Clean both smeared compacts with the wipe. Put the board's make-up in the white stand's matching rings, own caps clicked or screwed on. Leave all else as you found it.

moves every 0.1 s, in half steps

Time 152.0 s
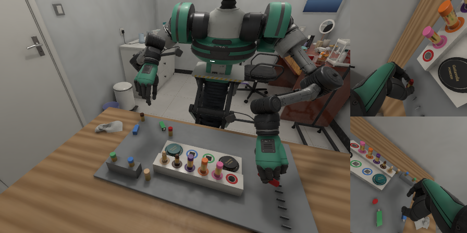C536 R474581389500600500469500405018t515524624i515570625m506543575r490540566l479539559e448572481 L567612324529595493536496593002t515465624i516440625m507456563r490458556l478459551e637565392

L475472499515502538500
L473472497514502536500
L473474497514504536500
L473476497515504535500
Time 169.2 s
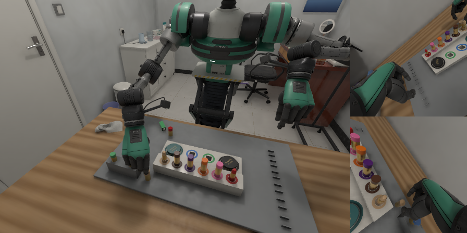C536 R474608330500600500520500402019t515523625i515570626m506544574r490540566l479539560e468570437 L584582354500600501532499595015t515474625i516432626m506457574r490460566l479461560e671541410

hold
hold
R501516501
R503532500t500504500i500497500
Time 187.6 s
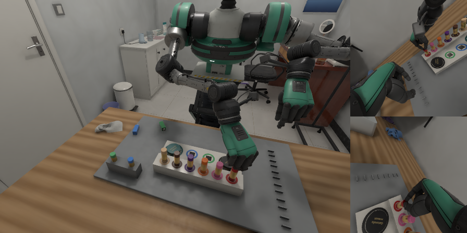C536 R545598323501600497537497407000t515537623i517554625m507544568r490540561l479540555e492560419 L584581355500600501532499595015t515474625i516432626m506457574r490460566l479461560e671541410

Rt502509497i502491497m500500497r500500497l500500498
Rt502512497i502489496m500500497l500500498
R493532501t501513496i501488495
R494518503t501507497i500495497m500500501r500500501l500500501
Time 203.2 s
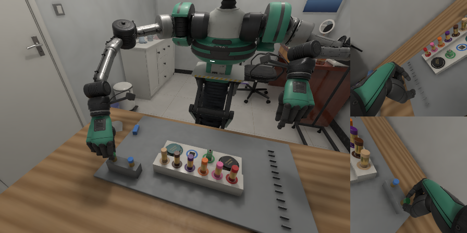C536 R444607341500600499520499402005t515533624i515562625m506544570r490540562l479540556e443530444 L584582354500600501532499595015t515474625i516432626m506457574r490460566l479461560e671541410

Rm500500497r500500497l500500498
Rm500500497r500500497l501501498
hold
Rm500500497r500501497l500501498
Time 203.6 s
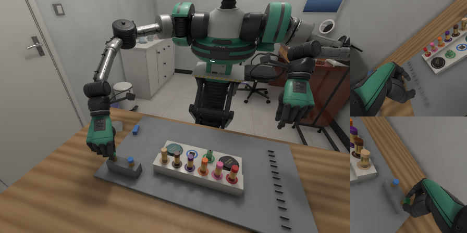C536 R444607341500600499520499402005t515533624i515563625m506544566r490540559l479540553e443530444 L584582354500600501532499595015t515474625i516432626m506457574r490460566l479461560e671541410

R500492500
R500474500m500500497l500501498
R500456500
R501448501m500501498r499501499l500501499e494470508
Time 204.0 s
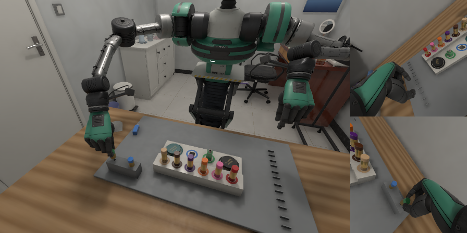C536 R444601341500600499520499402005t515533624i515563625m507544563r490541557l479542551e442528445 L584582354500600501532499595015t515474625i516432626m506457574r490460566l479461560e671541410

R503444500500496500500
R506440500500490500500
R520436501501482499500r500502499
R545432503501472499500
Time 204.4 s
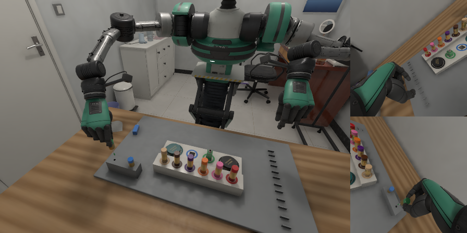C536 R447589342500600500528500404005t515533624i515563625m507545562r490542556l478542551e441523446 L584582354500600501532499595015t515474625i516432626m506457574r490460566l479461560e671541410

R572438505500464500500
R593450508500462500500e504480496
R606464510500462500500e508480491
R613474509501464499500e512486481
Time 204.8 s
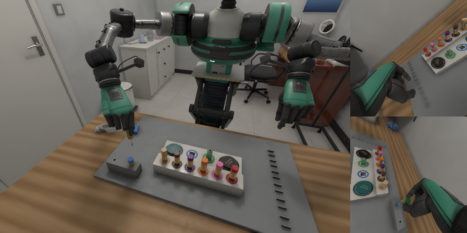C536 R466580343499600499552499415005t515533624i515563625m507545562r490543556l478542551e442519445 L584582354500600501532499595015t515474625i516432626m506457574r490460566l479461560e671541410

R616486509501466499500e516494475
R614492508501466499500e519498473
R616496509500466500500e522498470
R616500509500468500500e524500467
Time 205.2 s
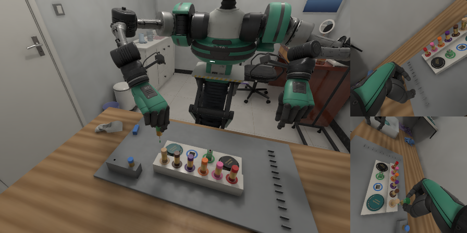C536 R489578345499600500571500429005t515533624i515563625m507545562r490543556l478542551e445519440 L584582354500600501532499595015t515474625i516432626m506457574r490460566l479461560e671541410

R616500509499470499500e527502465
R616506509501468499500e535506458
R613510509501466499500e539508457
R613514509500466500500e544510456
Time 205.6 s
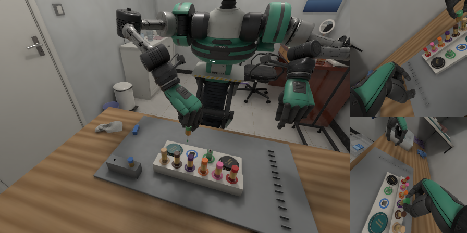C536 R512580346500600500585500447005t515533624i515563625m507545562r490543556l478542551e452519432 L584582354500600501532499595015t515474625i516432626m506457574r490460566l479461560e671541410

R604522509499466499500e543518459
R595532507499466499500e546526459
R569540505501472499500
R538538504500480500500
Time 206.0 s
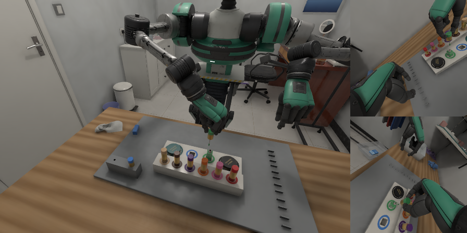C536 R529586347500600500594500466005t515533624i515563625m507545562r490543556l478542551e461524424 L584582354500600501532499595015t515474625i516432626m506457574r490460566l479461560e671541410

R513528502499490499500
R501514501499496499500
R500504500
hold
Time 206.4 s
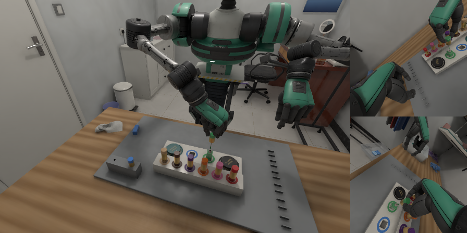C536 R530589348500600500595499469005t515533624i515563625m507545562r490543556l478542551e463527423 L584582354500600501532499595015t515474625i516432626m506457574r490460566l479461560e671541410

hold
hold
hold
R499504501
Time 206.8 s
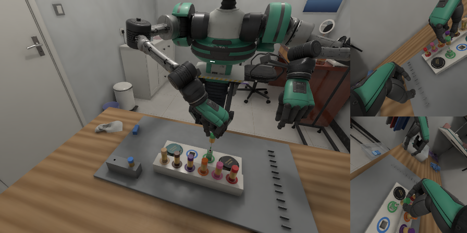C536 R530589347500600500595499469005t515533624i515563625m507545562r490543556l478542551e463527422 L584582354500600501532499595015t515474625i516432626m506457574r490460566l479461560e671541410

R500512503
R500518503
R501522501
R500528500
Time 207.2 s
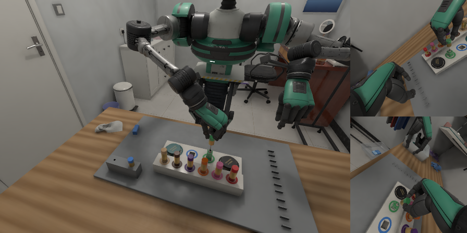C536 R530593348500600500595500469005t515533624i515563625m507545562r490543556l478542551e463528422 L584582354500600501532499595015t515474625i516432626m506457574r490460566l479461560e671541410

R500534500
R500536500
R500532500e506510497
R500518500
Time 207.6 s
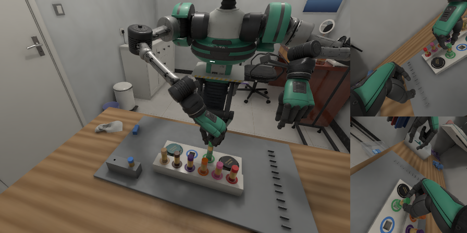C536 R530600348500600500595500469005t515533624i515563625m507545562r490543556l478542551e464532422 L584582354500600501532499595015t515474625i516432626m506457574r490460566l479461560e671541410

R500506500
hold
hold
hold
